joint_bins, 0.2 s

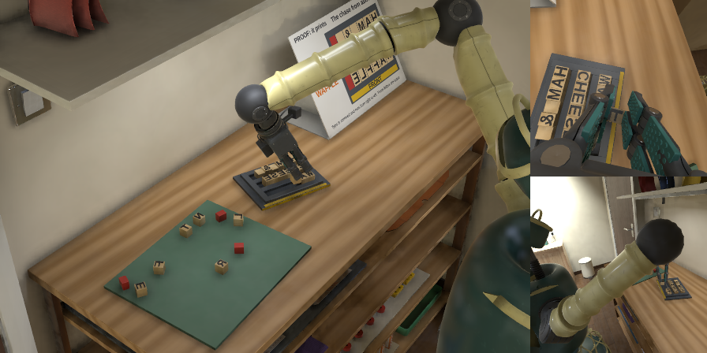R joints 138 29 44 102 -54 -98 -7, 661 -224 90, -29 -40 -87, -82 57 1, 21. Torso joints 368. Base. Camera -11 1078 1150, 41 -69 -60, -86 -51 0

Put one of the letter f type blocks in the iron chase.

127 132 126 128 116 128 113 30 128 128 128 128
